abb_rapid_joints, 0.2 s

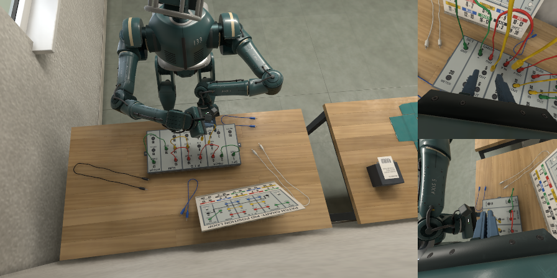R joints 86 10 -58 72 105 -90 -32, 478 78 333, -20 62 -75, 98 16 -13, 3. L joints 94 28 -104 127 49 -94 113, 437 91 156, 63 13 -77, 20 -98 -1, 38. Torso joints 368. Base. Camera 867 -8 1243, -33 8 -94, 11 99 4
T_ROB_R: MoveAbsJ [86.0,9.8,-57.8,71.7,105.5,-89.5,-31.8], vmax, fine, tool0;
T_ROB_R: g_MoveTo 3.0;
T_ROB_L: MoveAbsJ [94.2,27.6,-104.1,126.8,48.7,-94.0,113.3], vmax, fine, tool0;
T_ROB_L: g_MoveTo 37.6;
Set_torso [368.1];
Set_base [0.0,0.0,0.0];

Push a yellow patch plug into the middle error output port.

T_ROB_R: MoveAbsJ [86.0,9.8,-57.8,71.6,105.5,-89.6,-31.9], vmax, fine, tool0;
T_ROB_R: g_MoveTo 5.8;
T_ROB_L: MoveAbsJ [93.4,25.9,-104.2,124.1,48.2,-93.2,112.7], vmax, fine, tool0;
T_ROB_L: g_MoveTo 29.6;
Set_base [0.1,-0.1,0.0];
